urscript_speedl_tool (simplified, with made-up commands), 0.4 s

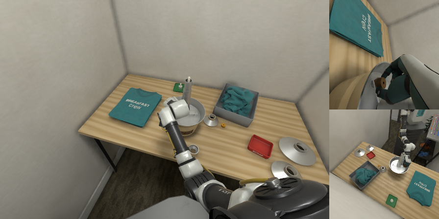R 46 604 574, 28 89 37, -61 -14 78, 11, tips 16 28 124, 16 65 125, 7 43 66, -10 40 58, -21 40 53. Base. Head -23 46. Camera 750, 0 72 70, 100 0 0

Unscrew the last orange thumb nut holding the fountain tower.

speedl(in_tool([-0.001, -0.003, 0.000, -0.15, -0.01, -0.28]), a=5)
rq_move(219)
set_thumb([-0.003, -0.053, 0.014])
set_index([-0.005, 0.047, 0.013])
set_middle([0.000, 0.000, 0.006])
set_ring([0.004, -0.004, 0.003])
set_little([-0.001, 0.000, 0.004])
set_base([0.000, 0.000, 0.000])
set_head([0.00, 0.00])
